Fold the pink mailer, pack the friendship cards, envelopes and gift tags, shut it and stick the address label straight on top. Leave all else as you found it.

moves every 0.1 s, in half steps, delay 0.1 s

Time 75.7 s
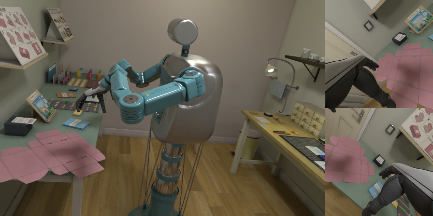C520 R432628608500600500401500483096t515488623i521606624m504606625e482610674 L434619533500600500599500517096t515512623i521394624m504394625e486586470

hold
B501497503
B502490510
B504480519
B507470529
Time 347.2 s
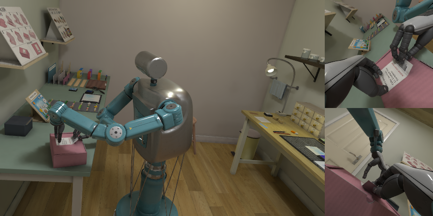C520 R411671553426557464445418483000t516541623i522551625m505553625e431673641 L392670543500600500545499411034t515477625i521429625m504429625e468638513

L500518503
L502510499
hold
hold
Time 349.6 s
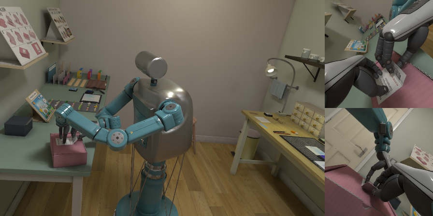C520 R410669553438573471431432477011t515533624i522559625m504560625e429671638 L396673548500600500545500411034t515478625i521429625m504430625e471644511

R501498502t500495501m500501501 Lt501498499
R505494503
R508492504
R510492503t500501500 Lt501499500m500497501
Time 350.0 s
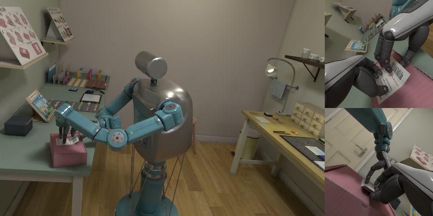C520 R410669553438573471431432477021t515526625i521561625m504562625e429671638 L396673548499600500545500411032t515477624i521429625m504430625e471644511

R511492504t500502500
R511492504t500503500 Li500499500
R511490504t500503499i500501500 Lm500496501
R519482508t500503499 Lt499501500
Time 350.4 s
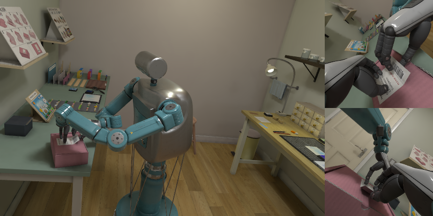C520 R411668554438573472431432477020t515527625i521561625m504562626e430672638 L397673548500600500545500411031t517476624i521429625m504430625e471644511

R527472517500498497500t500504499 Lt498501501i500499501
R507468535502500493500t500504499e507508515 Lt497502501
R471472554507500487500e514518537
R447474568509500483500t499501499e503512552 Lm499498501
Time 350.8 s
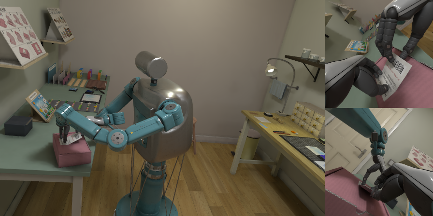C520 R414664557439574472430433476017t516530624i521562625m504562626e430672638 L397673548499600500545500411033t517476624i521429626m504428625e471644511

R436476571509502483500e482494555 Lt498502500m499499501
R434476571509502483500e470478555
R435476570510502484500t498501500e468474553 Li500500499m500500501
R457482549508500488500t498501500e477480536 Lt501500500
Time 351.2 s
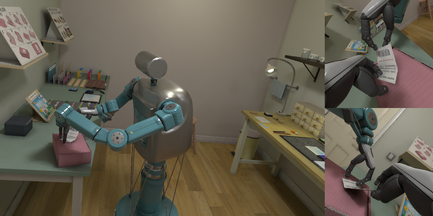C520 R403659572450583477421445472017t516530624i521562625m504562626e428672650 L396673548499600500545501411035t514478625i521428626m504428626e471644511

R482492522
Rt500501500 Lt501499500i500501500m500500501
Lm500501501
Lt501499500
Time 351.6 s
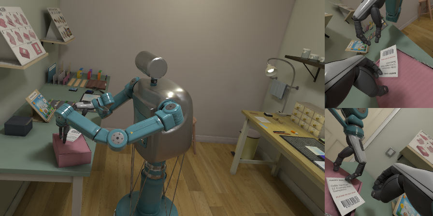C520 R398657579454587480419450470016t514531624i521562625m504562626e426669655 L396673548499600500545501411035t515478625i521428625m504427626e471644511

hold
Lm501501500
R498502497
Lm501502500
hold
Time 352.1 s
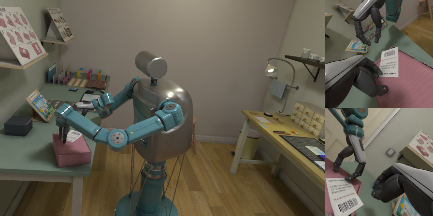C520 R397657579454587480419450471015t515532624i521562625m504562626e426669655 L396673548499600500545501411034t515478624i521429625m504428625e471644511

hold
L502498496
L507488499m500502500
L531486516500498500500m499502500
L559492535500496500500m499500500e533530474
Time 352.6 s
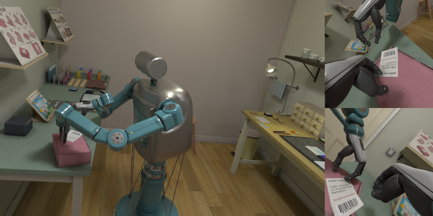C520 R397657578454587480419450470015t515532624i521562625m504562626e426669654 L397672548500600500545500411033t515477624i521429625m505430625e471644511

L575498543500494500500
L572502542502494499500m500499500
L545514528500496497500
L516524510
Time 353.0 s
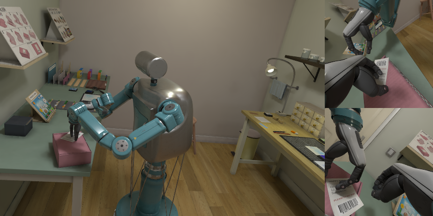C520 R397657578454587480419450470015t515532624i521562625m504562626e426669655 L411671555499600500549500413033t515477624i521429625m504430625e479651506

L500520500
hold
L500508497
Lm500499501
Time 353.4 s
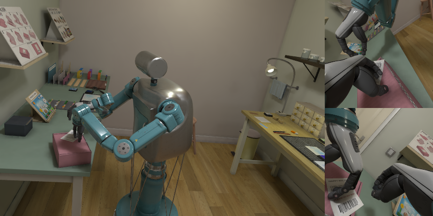C520 R397657578454587480419450471015t515532624i521562625m504562626e426669655 L413673557500600500549500413032t515477624i521429625m504430625e480653505

Lt499500500
Li499499500m500498501
L500502497
L504468492
L509434483
L518426462i501500500
L529446444m500501500
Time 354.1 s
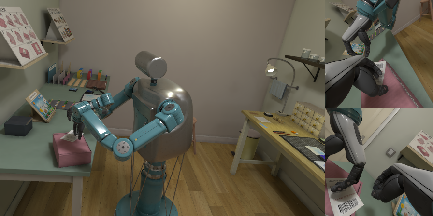C520 R397657578454587480419450471015t515532624i521562625m504562626e426669655 L414667555500600500549500413034t515477624i520429625m504428626e479650504

L535468426
L539480418
L542486415
L544488417500500500500
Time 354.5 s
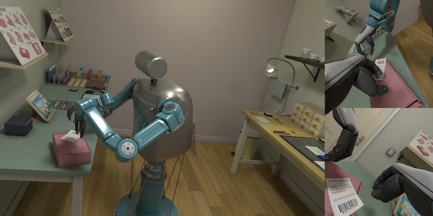C520 R397657578454587480419450470015t515532624i521562625m504562626e426669655 L420658540500600500549500413033t515477624i521429625m504429626e485647495

L544490417
L539490420
L526494449
hold
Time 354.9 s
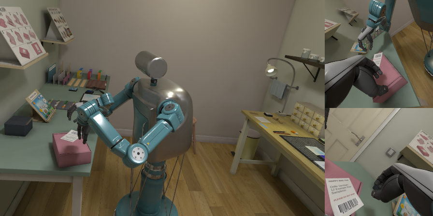C520 R397657578454587480419450470015t515532624i521562625m504562626e426669655 L429656523500600500549500413033t515477624i521429625m504429626e495646486

L500500500
hold
R500500500498498501500t500496501i500503501m500504500 L497502502
R495502507492486503500t500495500i500504500m500505499 L483516514
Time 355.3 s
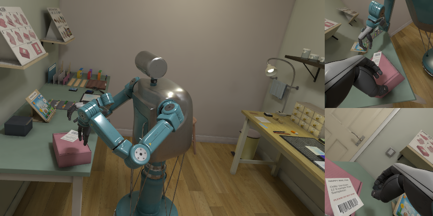C520 R397657578454587480419450471015t515532624i521562625m504562626e426669655 L430655520500600500549500413033t515477624i521429625m504429626e497646485

R490504516488474507500 L468530528
R487504523486468508500i500502500m500502500 L460536537
R487504523485466510500 L460536537
R488502520483466508500 L459538535
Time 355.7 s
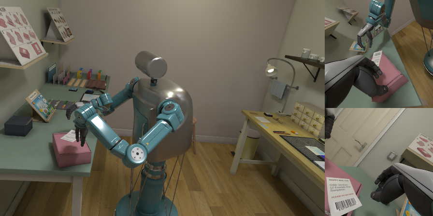C520 R395658581454583467426444462024t514527624i521566625m504566625e428668669 L425660525500600500549500413033t515477624i521429625m504429626e493648489

R488504520483464508500 L461536534
R487504518485464510500 L468532528
R487502518485464510500 L479526519
R488502517483466508500 L490520510
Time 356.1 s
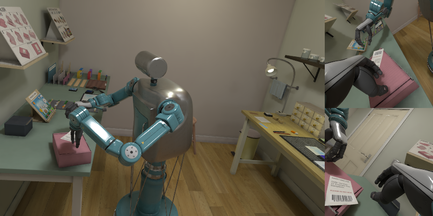C520 R393658584460575448441435452024t515527624i521567626m504567625e432659692 L417668532500600500549500413033t515477624i521429625m504429626e488650494

R488504517483466508500 L495516504
R487504518483464508500 L498514501
R485502517485464510500 L500512500
R485502517485466510500 L500512500
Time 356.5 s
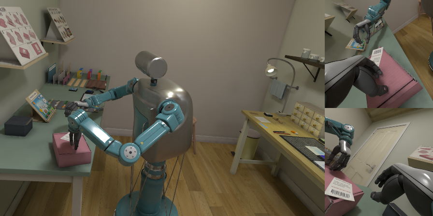C520 R391659588471566431459426447024t515527624i521567626m504567625e435650703 L416672534500600500549500413033t515477624i521429625m504429626e488652496

R487504516485468510500 L497512500
R492516506491478505500 L486508498
R498526494 L475508497m500499500
R497532487 L468508498t499500500
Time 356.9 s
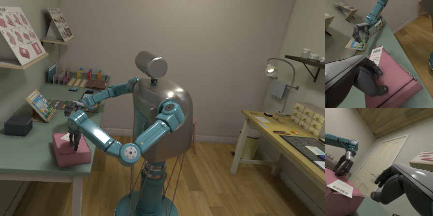C520 R389660590483558420475419447024t515527624i521567626m504567625e434645704 L415673534500600500549500413033t516478625i521429625m504430625e487652496

R497532487 L466508499
R497532487 L466508499t497498499
R497530487 L468508498m500498500
R498518491 L478508497m500498501
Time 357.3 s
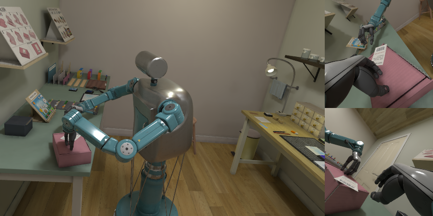C520 R388666588484558420475419447024t515527624i521567626m504567625e434650701 L408673534500600500549499413034t517479625i522429625m504430625e482649499

Lt497498500i499500500m500497501
Lt499497500i499501500m500499501
Lt500492499i499504499m500501500
Lt500487498i500508499m500504500
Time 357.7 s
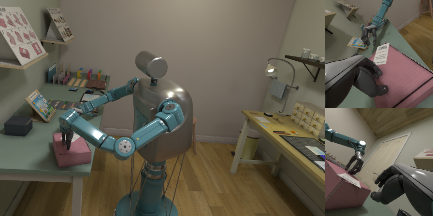C520 R388669587484558420475419447024t515527624i521567626m504567625e434652700 L406673534500600500549500413032t516477624i521430625m504430625e480648500

Lt500489498i500506499m500503500
R498500501 Lt500496499i500501500m500501500
Lt499510502i500493501m500497501
Lm499496501
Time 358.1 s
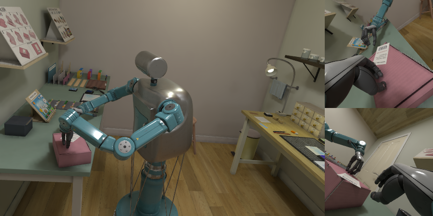C520 R388669587484558420475419447024t515527624i521567626m504567625e434652700 L405673534499600500549500413018t516467622i521436624m505432624e480648501

Lt499510502i500493502m499496502
Lt500509501i500495501
Lt500509501m500497501
R508504497 Lt500507501m500497501
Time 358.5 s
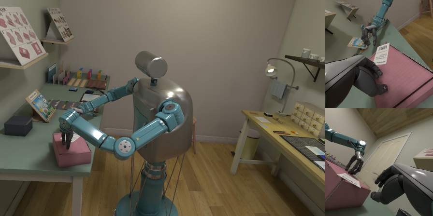C520 R388669587484558420475419447024t515527624i521567626m504567625e434652700 L406673534499600500549500413031t515476624i521430625m504430625e480648500

R520510489 Lt500506500i501497500
R530514486 Lt499505501
R532516485
R530516483
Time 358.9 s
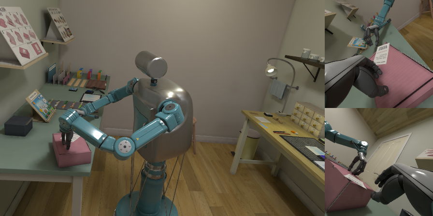C520 R393671585483558420475419447024t515527624i521567626m504567625e436654700 L405673534499600500549500413035t515479624i522427625m504429625e480648500

R525514480 Li500501500m500497501
R515510478 Li499502500
R503504478
R497502477 Lt499503500
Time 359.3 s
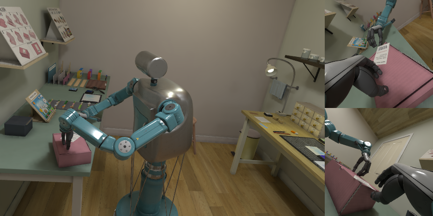C520 R397673581483558420475419447024t515527624i521567626m504567625e438659698 L405673534500600500549500413035t515479625i521428625m504429625e480648501

R494502477 Li500501500
R495496481 Lt499502500
R498486491
R500482497
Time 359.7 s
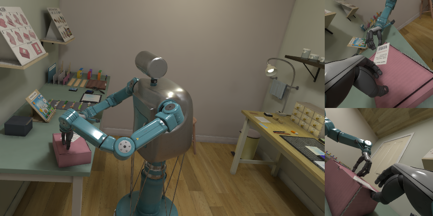C520 R396672576484558420475419447024t515527624i521567626m504567625e435660694 L405673534500600500549500413035t515479624i521429625m504429625e480648501

R500478500
R502482499 Lt499501500
R506490498
R510496497
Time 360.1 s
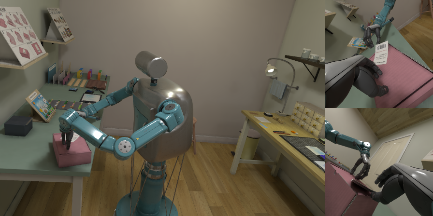C520 R397669576484558420475419447024t515527624i521567626m504567625e434658695 L405673534500600500549500413034t515479624i521429625m504429625e480648500

R512498496
R510500497 Lm501497502
Lt499500501
hold
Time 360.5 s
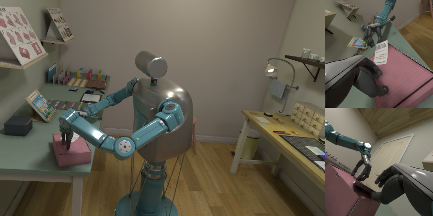C520 R399668576483558420475419447024t515527624i521567626m504567625e435659695 L405673534499600500549500413034t515479624i521429625m504429625e480648500

hold
hold
R508500497 Lt498500500m500497501
R517500492 Lt498500499
R521500491
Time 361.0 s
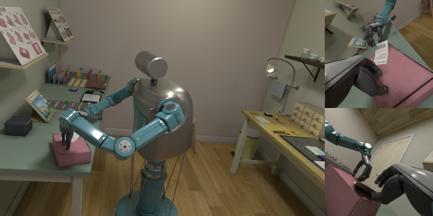C520 R400668575484558420475419447024t515527624i521567626m504567625e435659695 L405673534499600500550500413034t515478625i521429625m505429626e480648500

R519500492
R512500496
Lm499497501
Lt500499500
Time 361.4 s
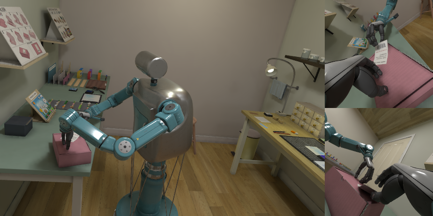C520 R403668574484558420475419447024t515527624i521567626m504567625e436661694 L406673534499600500549500413034t514478624i521429625m504429625e481648500

hold
Rt501502501i500497500m500497500
Rt501504501i500494500m500495500
Rt500505500m500495500
Rt500506500i500494500m500495500 Lt501499500
Rt500505500i500494500m500495500 Lm500497501
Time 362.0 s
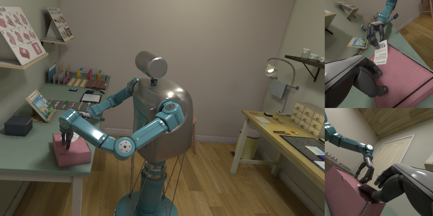C520 R403668574484558420475419447017t515530625i521562626m504563625e436661694 L406673534499600500549500413034t514478624i521429625m504429625e481648500

Rt500505500i500494500m500495500
Rt500505500i500494500m500495500
Rt500505500i500494500m500495500 Lt502499500
Rt500505500m500495500
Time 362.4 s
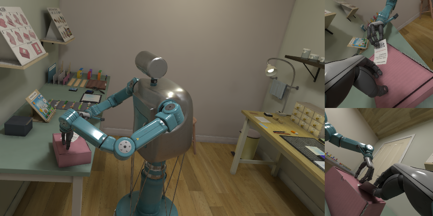C520 R403668574484558420475419447004t515536625i521555626m504557626e436661694 L406673534499600500549500413034t514478624i521429625m504428625e480648500

Rt500505500m500495500
Rt500506498i499494498m500498499
Rt501512495i499491496m500496497 Lm500498501
Rt502516493i499489495m500495496
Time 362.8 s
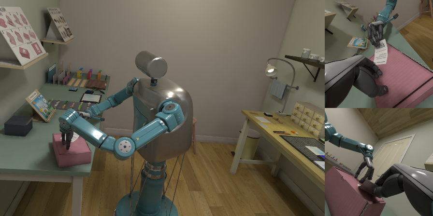C520 R403668574484558420475419447000t515539625i521551626m504554627e436661694 L406673534499600500549500413034t514478624i521429625m504428625e480648500

Lt502499501m500498502
Rt502516494i499489496m500494498
hold
Lt502499500m500498501
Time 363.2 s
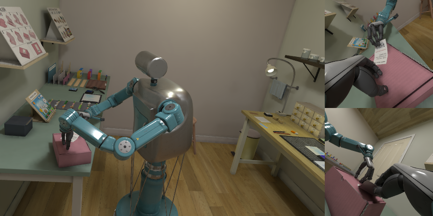C520 R403668574484558420475419447000t515540624i521550625m504553625e436661694 L405673534499600500549500413033t515477625i521429625m504429626e480648500

hold
R499492493
R497484487
R498480484 Lt503499499
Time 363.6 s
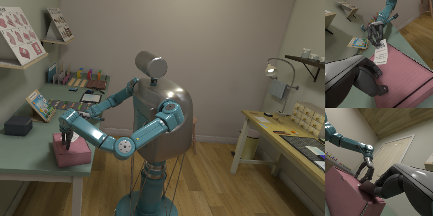C520 R403667574483558420475419447000t515540624i521549625m504552626e436661694 L405673534499600500549500413033t515477625i521429625m504429626e480648500

R496480483
R495478481502500499500
R495476478506500498500 Lt499500500m499498501
R495474478509500498500 Lt498501500
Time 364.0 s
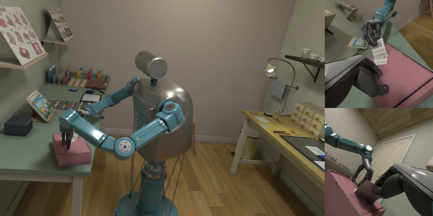C520 R403663570484558420475420446000t515540624i521549625m504552625e432659691 L405673534499600500549500413032t517476624i521429625m504429625e480648500

R495472481512500498500
R495474481512500498500 Lt498501500
R495476478512500498500e459460481 Lm500497501
R495476478512500498500e461460477
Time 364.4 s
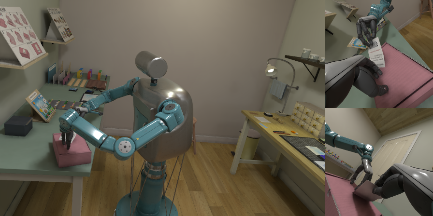C520 R402658566484564425474424440000t515540624i521549625m504552626e423652688 L406673534499600500549500413032t516477624i521429625m504429625e481648500

R494478479510500497500e468464479 Lt498501501
R497486487506500498500e482478487
hold
hold
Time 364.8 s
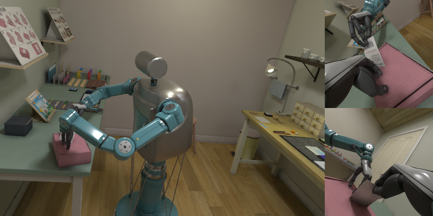C520 R401653562486569429472429436000t515540624i521549625m504552626e417645684 L406673534499600500549500413032t516476624i521429625m504429625e480648500

Lt498503500
R500498497500502500500 L500506500
R504486492498514501500 L500492497m501498501
R510476487495526504500 L502474496t498503500
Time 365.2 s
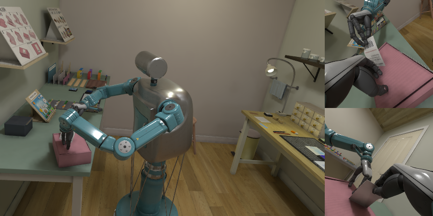C520 R401653562484569430471429436000t515540624i521549625m504552626e417645684 L406673534500600500549500413033t515477624i521429625m504429625e480648500

R514478489495532504500 L503468490t500501500m501500500
R514488489495534504500 L504476486t501499500m500502499
R511498488494534505500 L508488481
R512502486494534505500 L508490478
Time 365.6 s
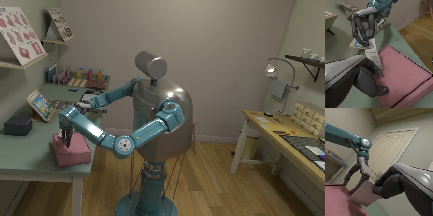C520 R403649559467566433460426446000t515540624i521549625m504552626e420656676 L406668532500600500549500413035t514479624i521429625m505428625e480646499

R513502487495534504500 L507490479
R513502487495534504500 L507492479
R512504486495532504500e532542431 L508492478
R513504484495532504500e534536430 L508492478
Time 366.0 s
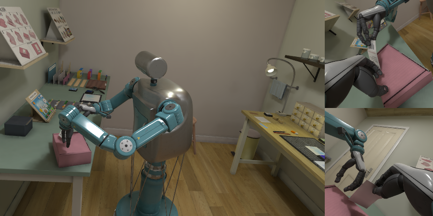C520 R405649557449563441450423461000t515540624i521549625m504552626e426669662 L408666527500600500549500413034t515478624i521429625m505429625e481645497

R513502484495534504500e538532429 L507492479
R512502486495534504500e541528429 L507492479
R512502486495534504500e539524430 L508492478
R512504486495532504500 L508494481
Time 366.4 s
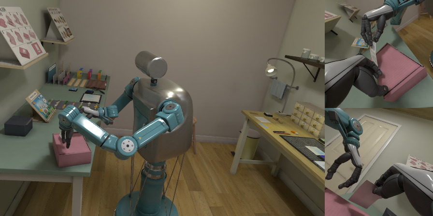C520 R407650554435559453444420476000t515540624i521549625m504552626e434676647 L409664523500600500549500413034t515478624i521429625m505429625e483643495

R508500491498520504500 L504494489500502500500
hold
hold
hold
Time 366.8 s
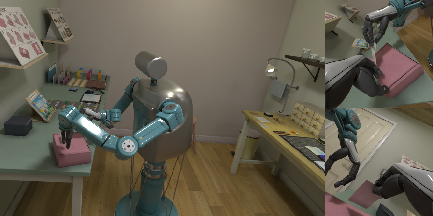C520 R408650553428557460444419484000t515540624i521549625m504552626e439678638 L410663520500600500549500413034t515478624i521429625m505429625e483643494

R502522503497500500500
R503542508496500498500
R506548511
R509540508499498498500
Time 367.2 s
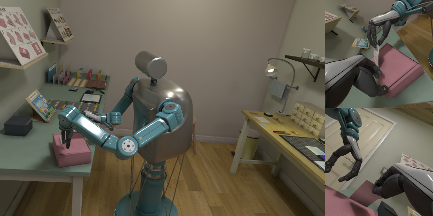C520 R408655554429557459443419486000t515540624i521549625m504552626e440680641 L410663521500600500549500413034t515478624i521429625m505429625e483643494

R512538508e507506522
R515536509
R515534509
R516536508
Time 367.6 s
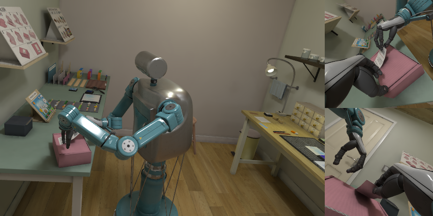C520 R411663556429557459443419485000t515540624i521549625m504552626e442682646 L410663521500600500549500413034t515478624i521429625m505429625e483643494

R513536507
R511534507
R507522505
hold
